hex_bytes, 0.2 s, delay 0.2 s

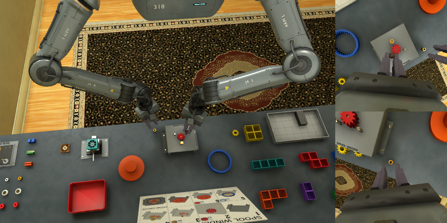R -57 1088 491, 19 94 -26, -81 0 -59, 25. L 105 1030 438, -19 93 -30, -84 1 54, 12. Base. Camera 1942, 1 89 45, 100 -1 0

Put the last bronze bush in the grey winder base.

800800800800800800BA97E080885E800800800EF5800800800
